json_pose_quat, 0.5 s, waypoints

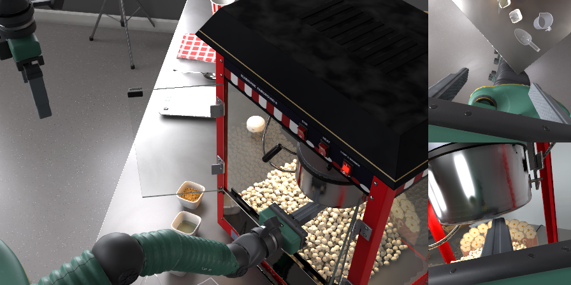R 864 -83 341, 98 18 0, 18 -98 0, 0. L 338 180 673, 0 0 -100, 0 -100 0, 110. Base. Camera 263 -771 1395, 31 65 -70, 90 -44 -1
{"right": {"position": [0.864, -0.083, 0.341], "rotation": [0.065, -0.703, -0.064, -0.705], "gripper": 0.000}, "left": {"position": [0.338, 0.180, 0.673], "rotation": [0.000, 1.000, 0.000, -0.001], "gripper": 0.110}, "base": [0.000, 0.000, 0.000]}

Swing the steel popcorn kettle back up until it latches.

{"right": {"position": [0.769, -0.099, 0.339], "rotation": [0.064, -0.702, -0.065, -0.706], "gripper": 0.062}, "left": {"position": [0.337, 0.180, 0.673]}}
